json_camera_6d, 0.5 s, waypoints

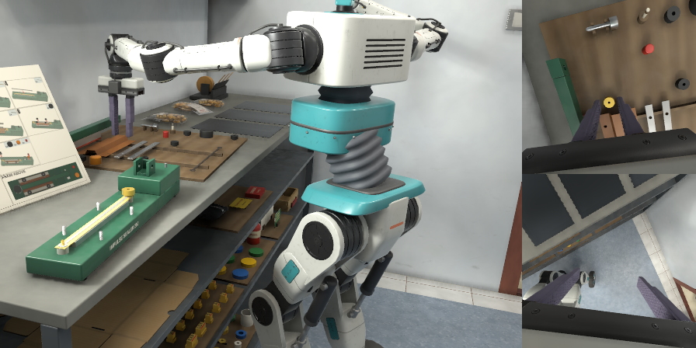R 289 -345 1896, -5 95 30, 80 -14 58, 128. L -422 -128 1624, -5 95 30, 96 14 -26, 37. Base. Camera 428, 5 -95 -30
{"right": {"position": [0.289, -0.345, 1.896], "rotation": [-0.594, -0.276, 0.756, 0.803, -0.141, 0.579], "gripper": 0.128}, "left": {"position": [-0.422, -0.128, 1.624], "rotation": [0.290, -0.273, 0.917, 0.956, 0.136, -0.262], "gripper": 0.037}, "base": [0.000, 0.000, 0.000]}

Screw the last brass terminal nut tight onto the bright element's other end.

{"right": {"position": [0.289, -0.345, 1.896], "rotation": [-0.594, -0.276, 0.756, 0.803, -0.141, 0.579], "gripper": 0.128}, "left": {"position": [-0.422, -0.119, 1.627], "rotation": [0.291, -0.273, 0.917, 0.955, 0.137, -0.262], "gripper": 0.000}, "base": [0.000, 0.000, 0.000]}
